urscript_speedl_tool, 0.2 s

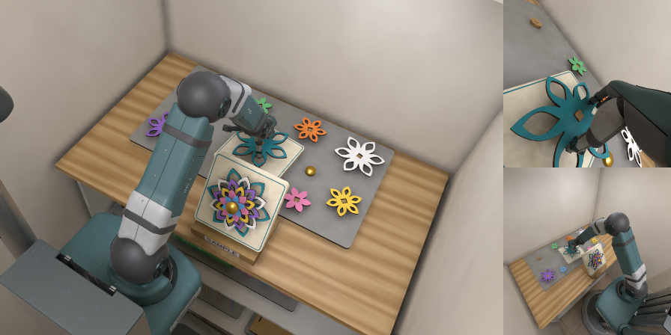R 119 1136 924, 10 99 -5, 38 1 93, 56, tips 15 -2 124, 15 94 127, 7 45 62. Base. Camera 1209, 5 81 59, 100 -7 0

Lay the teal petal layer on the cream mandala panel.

speedl(in_tool([0.007, 0.000, 0.069, 0.00, 0.00, 0.00]), a=5)
rq_move(147)
set_thumb([-0.007, 0.006, 0.006])
set_index([0.000, 0.000, 0.000])
set_middle([0.000, 0.000, 0.000])
set_base([0.000, 0.000, 0.00])
